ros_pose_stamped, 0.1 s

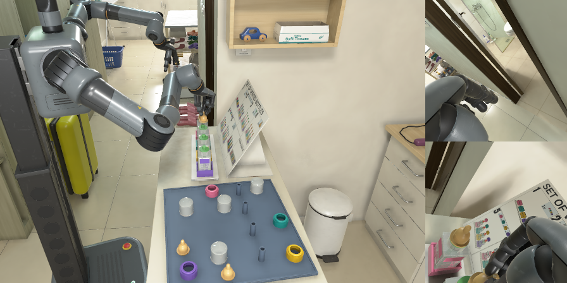R 553 5 1039, 0 0 -100, 84 55 -1, 2, tips 17 36 123, 24 55 124, 6 54 124, -13 42 57. L 518 425 1118, 0 0 -100, -64 -77 0, 96, tips 17 13 122, 29 -106 123, 6 -107 125, -18 -107 121. Camera 168 -1184 1627, 29 81 -51, 94 -34 0
right_pose: {position: {x: 0.5532, y: 0.0048, z: 1.0392}, orientation: {x: -0.476, y: -0.879, z: 0.002, w: 0.001}}
right_gripper: {position: 0.0021}
right_thumb: {thumb_x: 0.0171, thumb_y: 0.0357, thumb_z: 0.1230}
right_index: {index_x: 0.0242, index_y: 0.0545, index_z: 0.1242}
right_middle: {middle_x: 0.0056, middle_y: 0.0540, middle_z: 0.1242}
right_ring: {ring_x: -0.0135, ring_y: 0.0421, ring_z: 0.0567}
left_pose: {position: {x: 0.5182, y: 0.4249, z: 1.1181}, orientation: {x: -0.940, y: 0.342, z: -0.002, w: 0.001}}
left_gripper: {position: 0.0960}
left_thumb: {thumb_x: 0.0169, thumb_y: 0.0126, thumb_z: 0.1220}
left_index: {index_x: 0.0291, index_y: -0.1060, index_z: 0.1235}
left_middle: {middle_x: 0.0056, middle_y: -0.1069, middle_z: 0.1246}
left_ring: {ring_x: -0.0180, ring_y: -0.1070, ring_z: 0.1210}

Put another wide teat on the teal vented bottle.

right_pose: {position: {x: 0.5531, y: 0.0102, z: 1.0276}, orientation: {x: -0.461, y: -0.887, z: -0.001, w: -0.002}}
right_gripper: {position: 0.0000}
right_thumb: {thumb_x: 0.0180, thumb_y: 0.0467, thumb_z: 0.1197}
right_index: {index_x: 0.0232, index_y: 0.0481, index_z: 0.1216}
right_middle: {middle_x: 0.0056, middle_y: 0.0487, middle_z: 0.1215}
right_ring: {ring_x: -0.0132, ring_y: 0.0413, ring_z: 0.0571}
left_pose: {position: {x: 0.5181, y: 0.4240, z: 1.1185}, orientation: {x: -0.940, y: 0.342, z: -0.002, w: 0.000}}
